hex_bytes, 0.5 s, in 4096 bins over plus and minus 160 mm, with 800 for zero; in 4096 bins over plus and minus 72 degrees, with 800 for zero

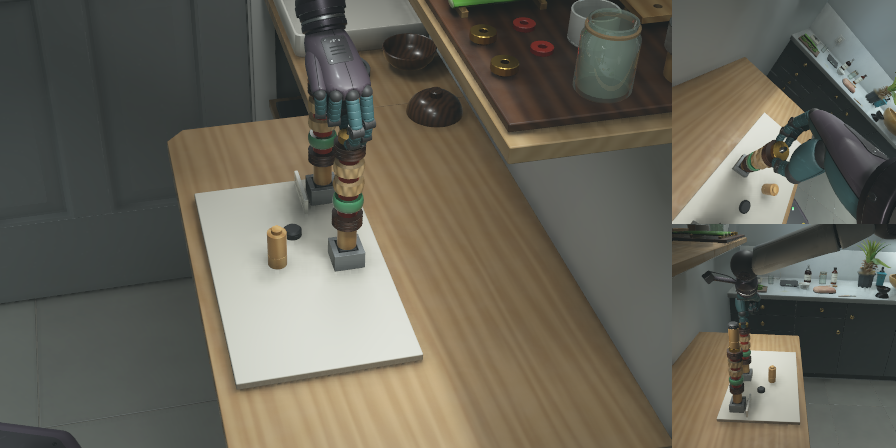R 24 824 1249, 0 100 0, 35 0 -94, 24, tips 15 28 124, 24 67 125, 6 67 125, -10 43 56, -22 42 51. Base. Camera 1061, 0 62 79, 100 -1 0

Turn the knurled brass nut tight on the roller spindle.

7FD7FD8068038027DFE947EE79682981183981180783D81D800800800800800800800800800
